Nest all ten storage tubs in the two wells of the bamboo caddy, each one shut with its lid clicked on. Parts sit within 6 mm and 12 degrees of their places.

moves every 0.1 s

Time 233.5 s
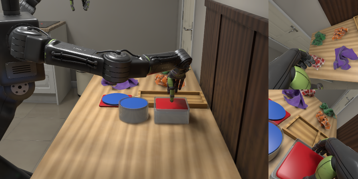C521 R543618536497600502506498600077t514502625i521593625m504593625r488594621l473595607e485564468 L425535657500600500410500456055t515488624i521418626m504418625r488417622l473416609e347536661

Ri500501500
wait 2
Rm500499500
Rt500497500i498504500m500486497r499492500l500499501
Rt500492500i496508500m501462481r500467491l502480503
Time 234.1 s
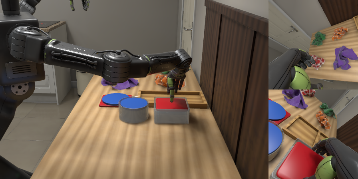C521 R543618536497600502506498600077t515500624i521594625m504590625r488592621l473594607e485564468 L425535657500600500410500456055t515488624i521418626m504418625r488417622l473416609e347536661

Rt500489499i495510499m502455463r501449468l506453492
Rt501491498i496508498m502468457r502457451l507446466
Ri498504499m502486471r502478459l503467453
Rm501496488r501495479l501491462
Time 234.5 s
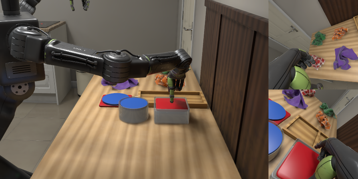C521 R543618536497600502506498600071t515489623i515605624m506545581r489540576l479537578e485564468 L425535657500600500410500456055t515488624i521418626m504418625r488417622l473416609e347536661

Rm500498493r501500495l500501485
Rt500499500r500500495l501500495
Rr500501495l500500497
Rm500500499
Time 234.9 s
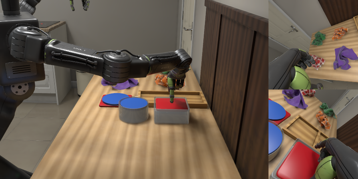C521 R543618536497600502506498600072t515488623i515606624m506543575r490539569l479538562e485564468 L425535657500600500410500456055t515488624i521418626m504418625r488417622l473416609e347536661

hold
Li500499500
Lt500505501i499494501m500509497r500505499l500501500
Lt500513501i497485500m500526482r500523490l502515499
Lt500519500i495481499m501535463r502541467l505537487
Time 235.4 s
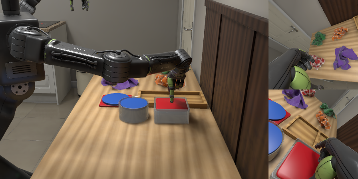C521 R543618536497600502506498600072t515488623i515606624m506543574r490540566l478539560e485564468 L425535657500600500410500456059t515497625i519408626m504437615r487432616l474425609e347536661

Lt500519498i495483497m502528458r502536451l506543466
Lm502513468r502519460l505529456
Ll502510466
Lm500500493
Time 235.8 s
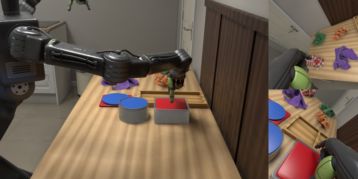C521 R543618536497600502506498600072t515488623i515606624m506543574r490540566l478539560e485564468 L425535657500600500410500456070t515512623i515396624m506457576r490461571l479462564e347536661

Lr500500498
R498499501t500516502i500490502 L500503497t500490501i500511501r500499496l500499496
R494499503500501501500t500517502i500488502 L503510492499498500500t500489501i500512501l500499497
R489499507500503502500t500515501i500484501 L507521485498496499500t500485501i500513501
